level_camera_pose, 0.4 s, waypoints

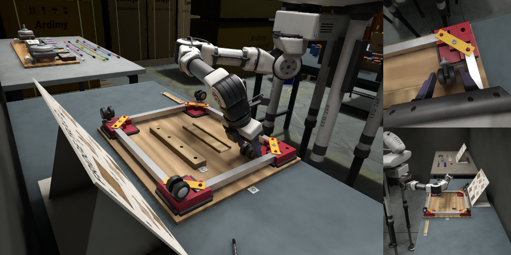R 187 387 655, 41 86 30, 59 0 -81, 54. Base. Camera 420, 2 45 89, 100 -5 0
R547597414541586530559500419054 B500500500

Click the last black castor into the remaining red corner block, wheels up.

R547600414541587529559500419014
